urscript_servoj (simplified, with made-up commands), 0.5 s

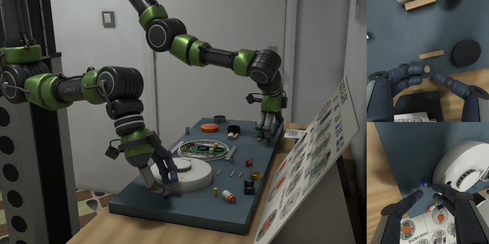R joints 17 -6 107 -11 -75 -103, 494 -304 65, 35 37 -86, -14 93 35, 17, tips 0 -18 146, 12 17 147, -12 17 147. L joints -15 35 48 -38 -83 -89, 657 131 38, -4 -4 -100, 32 95 -5, 17, tips 0 18 130, 12 -17 131, -12 -16 131. Torso joints 761. Base. Camera 798 -1022 431, -33 90 -28, 94 33 -3
right: servoj([0.3021, -0.1102, 1.8678, -0.1970, -1.3065, -1.8015])
right: rq_move(220)
right: set_thumb([0.000, -0.018, 0.146])
right: set_index([0.012, 0.017, 0.147])
right: set_middle([-0.012, 0.017, 0.147])
left: servoj([-0.2581, 0.6047, 0.8398, -0.6567, -1.4468, -1.5587])
left: rq_move(220)
left: set_thumb([0.000, 0.018, 0.130])
left: set_index([0.012, -0.017, 0.131])
left: set_middle([-0.012, -0.016, 0.131])
set_torso([0.761])
set_base([0.000, 0.000, 0.0000])

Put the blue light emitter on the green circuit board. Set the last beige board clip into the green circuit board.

right: servoj([0.2723, -0.1292, 1.8397, -0.2665, -1.2985, -1.6328])
left: servoj([-0.2619, 0.6181, 0.7821, -0.6604, -1.4141, -1.5285])
left: rq_move(242)
left: set_thumb([0.000, 0.012, 0.130])
left: set_index([0.012, -0.012, 0.131])
left: set_middle([-0.012, -0.011, 0.131])
